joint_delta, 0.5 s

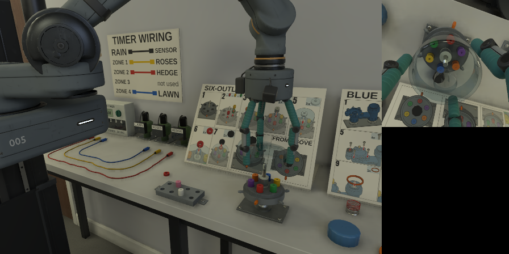R joints -22 -27 40 100 -13 47 -112, 457 355 146, 0 -1 -100, -49 -87 1, 96. Torso joints 824. Base. Camera 614 -211 388, -52 81 -28, 85 53 -4

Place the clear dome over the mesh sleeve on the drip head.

R504494548508518434521497
